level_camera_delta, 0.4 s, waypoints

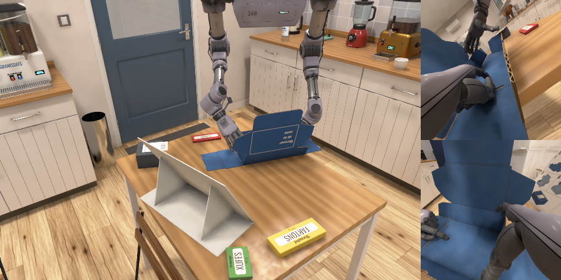R 117 719 1212, 53 84 16, 25 3 -97, 96, tips 6 -36 106, 29 132 104, 5 134 105, -19 133 102, -45 124 83. L 329 822 1269, -29 95 -15, 82 33 47, 0, tips 33 -78 95, 26 -110 121, 5 -40 64, -11 -38 59, -27 -36 55. Base. Camera 810, -2 51 86, 100 4 0

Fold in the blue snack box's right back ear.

R502514498508500503500t509499500i500500501m500500500r500501500l499501498 L503508502502500495500t500500499i498526505m500501500r500500500l500500500 B500500500
